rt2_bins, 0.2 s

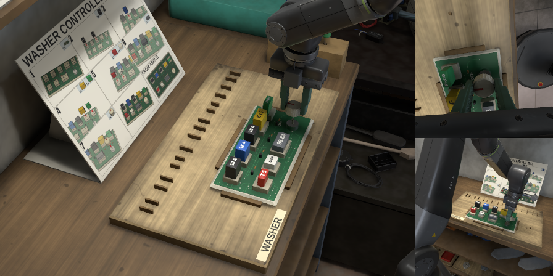R 533 5 95, 0 0 -100, -93 -37 0, 33. Base. Camera -119 851 918, 56 -51 -66, -67 -74 0

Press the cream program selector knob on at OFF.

0 127 129 123 128 128 138 255 128 128 128
